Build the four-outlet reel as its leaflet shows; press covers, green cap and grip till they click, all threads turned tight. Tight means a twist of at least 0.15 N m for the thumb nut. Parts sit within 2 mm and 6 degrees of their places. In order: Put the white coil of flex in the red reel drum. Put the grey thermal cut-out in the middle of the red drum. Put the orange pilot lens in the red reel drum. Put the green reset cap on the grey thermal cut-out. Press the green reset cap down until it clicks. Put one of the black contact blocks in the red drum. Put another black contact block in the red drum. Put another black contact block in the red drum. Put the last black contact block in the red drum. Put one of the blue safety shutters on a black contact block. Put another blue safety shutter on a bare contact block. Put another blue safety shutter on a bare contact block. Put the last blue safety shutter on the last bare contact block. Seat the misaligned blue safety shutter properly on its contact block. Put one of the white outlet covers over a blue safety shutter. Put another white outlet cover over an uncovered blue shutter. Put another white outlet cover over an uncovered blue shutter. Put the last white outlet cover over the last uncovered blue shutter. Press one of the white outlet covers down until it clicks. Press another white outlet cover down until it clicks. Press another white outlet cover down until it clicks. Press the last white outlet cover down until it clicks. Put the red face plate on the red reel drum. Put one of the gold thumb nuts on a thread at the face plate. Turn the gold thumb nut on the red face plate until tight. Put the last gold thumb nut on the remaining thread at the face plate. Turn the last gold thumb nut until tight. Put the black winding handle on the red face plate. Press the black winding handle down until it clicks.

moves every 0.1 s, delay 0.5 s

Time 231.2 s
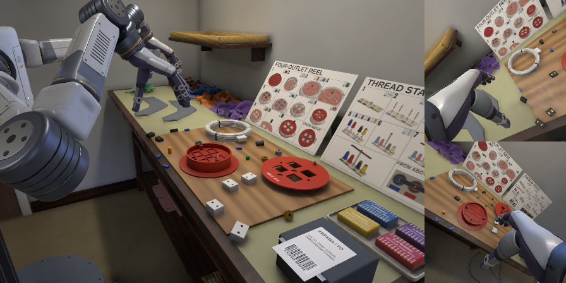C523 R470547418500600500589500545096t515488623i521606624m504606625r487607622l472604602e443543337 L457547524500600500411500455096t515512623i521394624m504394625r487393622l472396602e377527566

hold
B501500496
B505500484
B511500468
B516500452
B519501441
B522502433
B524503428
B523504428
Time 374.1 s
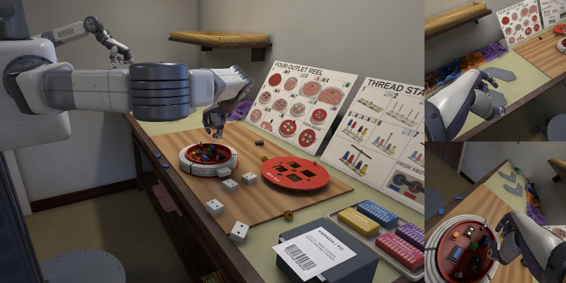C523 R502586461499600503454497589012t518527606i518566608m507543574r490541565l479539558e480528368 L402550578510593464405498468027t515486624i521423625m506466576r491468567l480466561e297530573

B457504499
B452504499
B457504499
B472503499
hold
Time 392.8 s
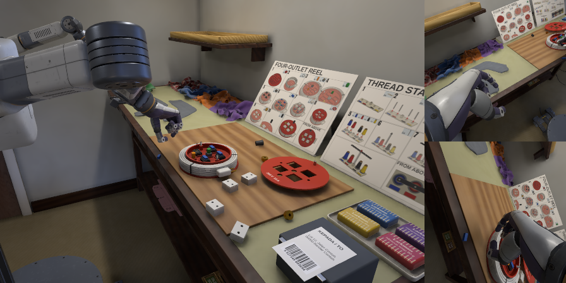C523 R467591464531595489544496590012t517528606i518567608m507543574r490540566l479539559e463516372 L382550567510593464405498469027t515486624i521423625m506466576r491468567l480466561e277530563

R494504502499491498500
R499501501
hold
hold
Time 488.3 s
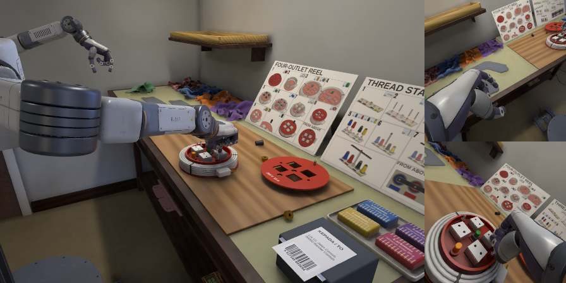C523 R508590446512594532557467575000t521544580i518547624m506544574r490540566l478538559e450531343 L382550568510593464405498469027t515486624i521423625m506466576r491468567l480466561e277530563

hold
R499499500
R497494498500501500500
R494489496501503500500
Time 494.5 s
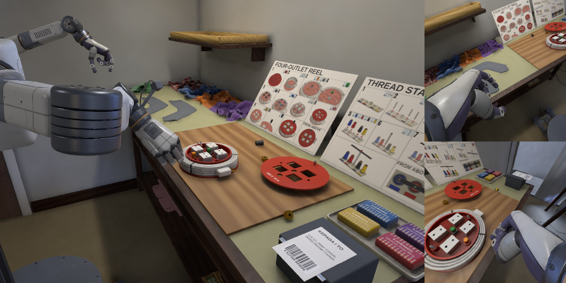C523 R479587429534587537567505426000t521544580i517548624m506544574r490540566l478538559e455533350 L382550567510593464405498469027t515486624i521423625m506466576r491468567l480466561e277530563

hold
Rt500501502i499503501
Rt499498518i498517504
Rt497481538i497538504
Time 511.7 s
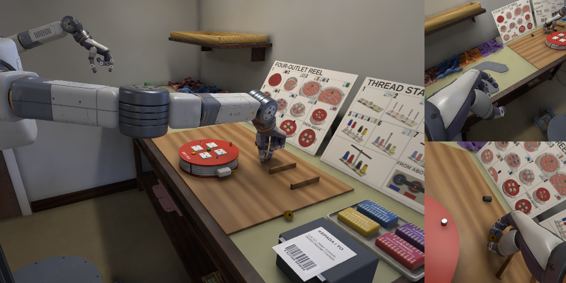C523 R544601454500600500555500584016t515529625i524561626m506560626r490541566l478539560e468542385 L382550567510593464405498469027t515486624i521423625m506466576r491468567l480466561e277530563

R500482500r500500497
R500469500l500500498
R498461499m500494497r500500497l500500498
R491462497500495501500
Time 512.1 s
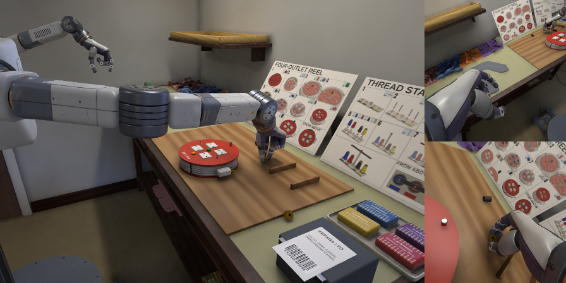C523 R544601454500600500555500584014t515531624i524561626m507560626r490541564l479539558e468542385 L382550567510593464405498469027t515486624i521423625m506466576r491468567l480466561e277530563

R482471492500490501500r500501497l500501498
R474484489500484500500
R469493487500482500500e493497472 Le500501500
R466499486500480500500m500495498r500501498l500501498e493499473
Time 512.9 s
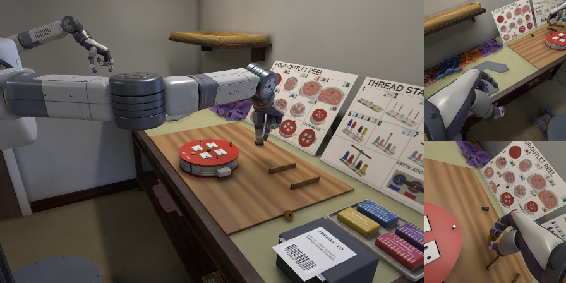C523 R537583451501600500542500591014t515531625i524560625m506559625r490541558l479540553e466535375 L382550567510593464405498469027t515486624i521423625m506466576r491468567l480466561e277530563

R465501486500479500500
R468500487500479500500
R471502488500481501500e494499487
R479507491500487501500
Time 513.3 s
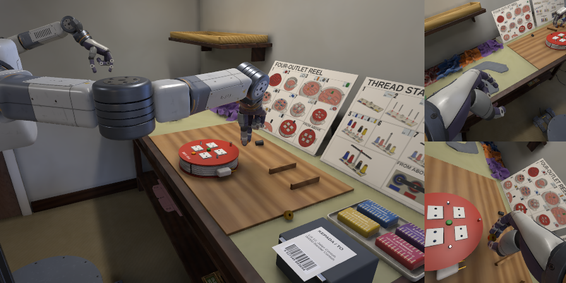C523 R524583446500600500516500599014t515531625i524560625m506559625r490542556l478541551e463535365 L382550568510593464405498469027t515486624i521423625m506466576r491468567l480466561e277530563

R486511494500493501500
R493510498
hold
hold
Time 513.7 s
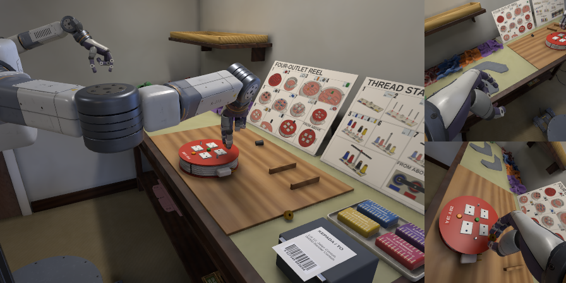C523 R511583440501600500489500599014t515531625i524560625m506559625r490542556l478542551e460537358 L382550567510593464405498469027t515486624i521423625m506466576r491468567l480466561e277530563

R500500500
hold
hold
hold
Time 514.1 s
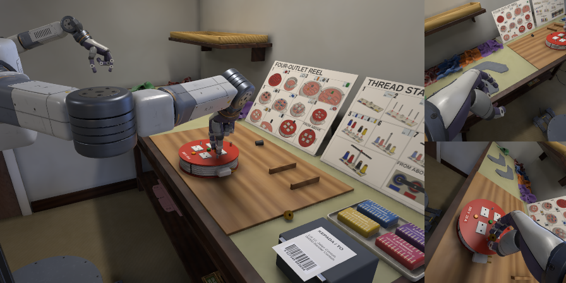C523 R506586438500600500479500598014t515531625i524560625m506559625r490542556l478542551e459537356 L382550567510593464405498469027t515486624i521423625m506466576r491468567l480466561e277530563

R501502500
R501504501
R501504501
R500503501
R500502500
R499502500500500499500
R500502500
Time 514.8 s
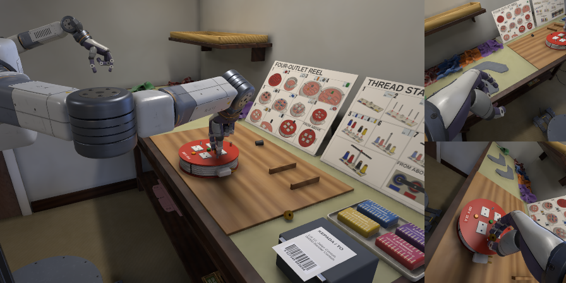C523 R506587439500600500480500598014t515531625i524560625m506559625r490542556l478542551e459537356 L382550567510593464405498469027t515486624i521423625m506466576r491468567l480466561e277530563

R500503500
R500503500
R500503500
hold
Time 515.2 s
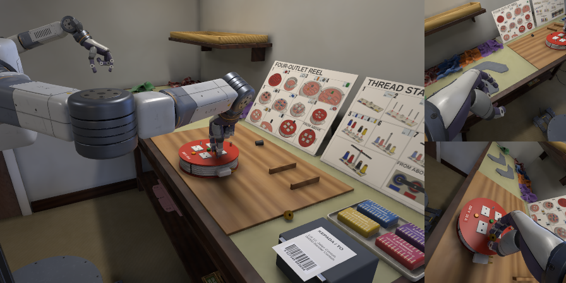C523 R506588439500600500480500598014t515531625i524560625m506559625r490542556l478542551e459538356 L382550567510593464405498469027t515486624i521423625m506466576r491468567l480466561e277530563

hold
hold
R500501500500519500500
R501501500500539500500
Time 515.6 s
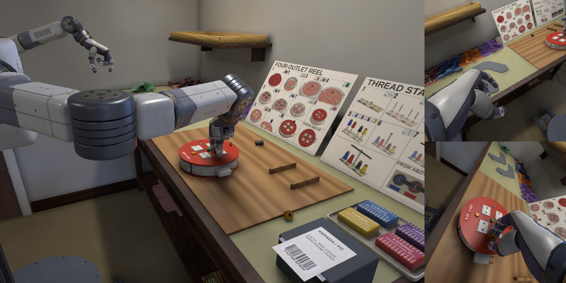C523 R506589439501600500480500598014t515531625i524560625m506559625r490542556l478542551e459538356 L382550567510593464405498469027t515486624i521423625m506466576r491468567l480466561e277530563

R500500499500549500500
R500500499501547500500
R501501500501545500500
R501501500500545500500e497494494
R500501499500545500500
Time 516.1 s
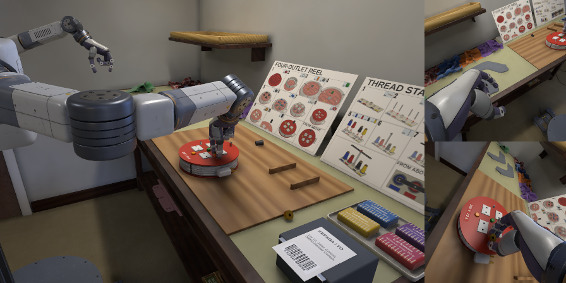C523 R506589439501600500494500600014t515531625i524560625m506559625r490542556l478542551e456537352 L382550568510593464405498469027t515486624i521423625m506466576r491468567l480466561e277530563

R500501499500547500500
R500501499500551500500
R500501499500555500500
R500501499500557500500
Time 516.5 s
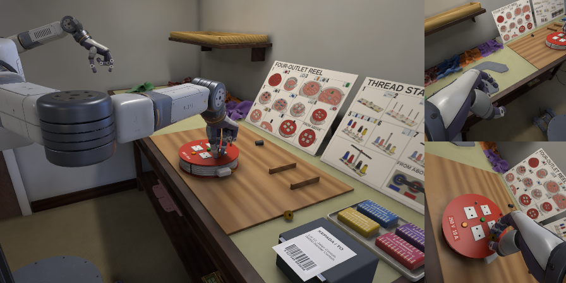C523 R506589438500600500554500584013t514531625i524560625m506559625r490542556l478542551e453535346 L382550567510593464405498469027t515486624i521423625m506466576r491468567l480466561e277530563

R500501499500558500500e523500543
R500501499500559500500
R500501499499558500500
R500501500499558501500e517499551
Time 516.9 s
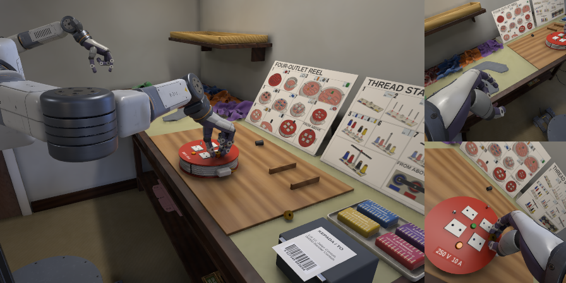C523 R506589438500600500594500535013t514532625i524560626m506559625r490542556l478542551e456535352 L382550567510593464405498469027t515486624i521423625m506466576r491468567l480466561e277530563

R499501500499558501500e513486550 Le501500500
R499501500499558500500e509475549
R499501499499557500500t502511497i499493498r500501500e505471545
R499501500500557500500e501470541
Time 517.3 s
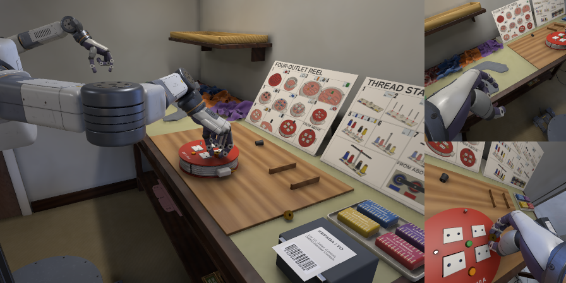C523 R506589438500600500591500460013t515531625i524560626m506559625r490542556l478542551e464536369 L382550568510593464405498469027t515486624i521423625m506466576r491468567l480466561e277530563

R499500500500546500500e499478531
R499500500500526500500
hold
hold
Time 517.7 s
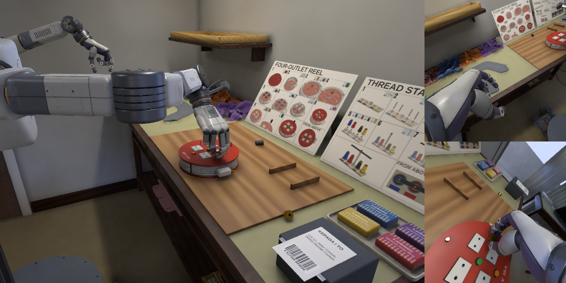C523 R505589438500600500537500407013t515531625i524560625m506559625r490543556l478542551e468529388 L382550568510593464405498469027t515486624i521423625m506466576r491468567l480466561e277530563

hold
R500501499500503501500t502509498i498495498m500497499e500498503
R500501499500506500500t500503500i499498500m500499500e499495503
R499501500500502500500t500499500i500501500m500501500
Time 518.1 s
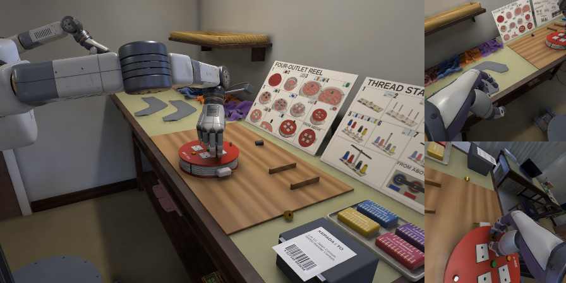C523 R505589438500600500486500401013t515531625i524560625m506558625r490543556l478542551e468523396 L382550568510593464405498469027t515486624i521423625m506466576r491468567l480466561e277530563

R499501500501492500500t500497500i501504500m500503500e499492498
R500501500501472500500t500496500i500506500m500506500
R500499500500454500500t500495499i500508500m500508500r500498503l500498504
R500498500500443500500t500497499i499505500r500499503l500499503e495485469
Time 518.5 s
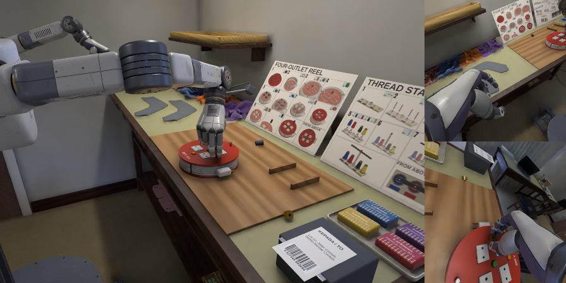C523 R505589438499600500482499402014t515530625i524560625m506558625r490543556l478542551e468522397 L382550568510593464405498469027t515486624i521423625m506466576r491468567l480466561e277530563

R500499500500439500500t500500499i500502500r500498507l501498506
R500499500500439500500t500501500r500500504l501500503
R499499500500440500500i500499500r500499503l500500503
R500499500500440500500r500500502l500500502
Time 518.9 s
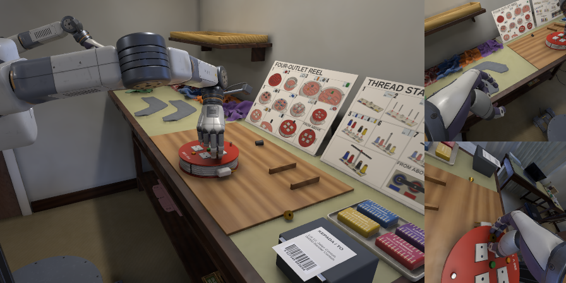C523 R505589438500600500513500401024t515526625i524566626m506564625r490543557l478542551e467519393 L382550568510593464405498469027t515486624i521423625m506466576r491468567l480466561e277530563

R500499500501440500500t500501500r500500502
R500500500501440500500r500500502e480510446
R500500499501441500500r500500502l501500501
R501500499501446500500
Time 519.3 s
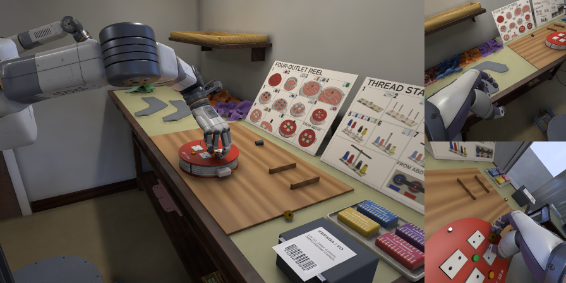C523 R505589438499600499581500442027t515526624i524568626m506567625r490541562l478540556e464516376 L382550567510593464405498469027t515486624i521423625m506466576r491468567l480466561e277530563

R501500499501452500500r500499501
R502499500501455500500l500499501e489504482
R501500500501458500500
R502499500501460500500e498509495
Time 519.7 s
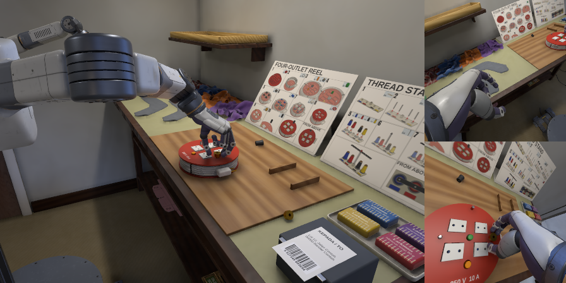C523 R505589438499600499598501519026t515526624i524567626m506567625r490541565l478540558e457519356 L382550567510593464405498469027t515486624i521423625m506466576r491468567l480466561e277530563

R502500499500461500500e501519497
R502500499500460500500
R501500499500458500500e510523511
R500499501500453500500e514525518
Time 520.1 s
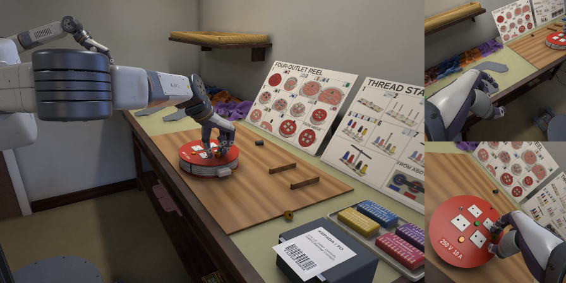C523 R505589438500600499569501573026t515526624i524567626m506567625r490540566l479539559e453522348 L382550567510593464405498469027t515486624i521423625m506466576r491468567l480466561e277530563

R500501501500447500500
R500501500501442500500
R501501501501440500500
R501500501500439500500e523502558
